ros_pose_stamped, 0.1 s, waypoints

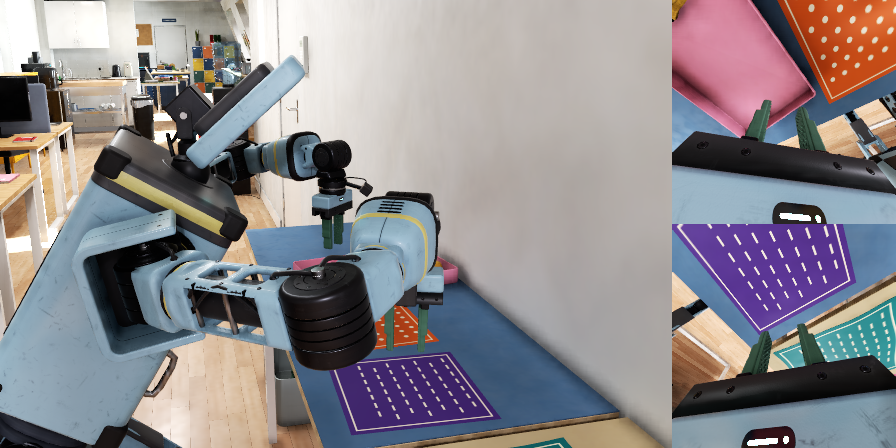R 451 -275 136, -1 -1 -100, 93 -35 0, 38. L 465 299 137, 0 0 -100, -70 -71 0, 36. Base. Camera 129 -1184 589, 22 94 -26, 97 -23 -1
right_pose: {position: {x: 0.4510, y: -0.2748, z: 0.1357}, orientation: {x: 0.823, y: 0.568, z: -0.007, w: 0.004}}
right_gripper: {position: 0.0375}
left_pose: {position: {x: 0.4653, y: 0.2989, z: 0.1371}, orientation: {x: 0.925, y: -0.380, z: 0.001, w: 0.001}}
left_gripper: {position: 0.0356}
base: {forward: 0.0000, left: 0.0000, turn_left: 0.000}

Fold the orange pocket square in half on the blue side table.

right_pose: {position: {x: 0.4505, y: -0.2745, z: 0.1356}, orientation: {x: 0.826, y: 0.564, z: -0.008, w: 0.003}}
left_pose: {position: {x: 0.4659, y: 0.2987, z: 0.1367}, orientation: {x: 0.923, y: -0.384, z: 0.001, w: 0.001}}
base: {forward: -0.0008, left: -0.0125, turn_left: 0.001}
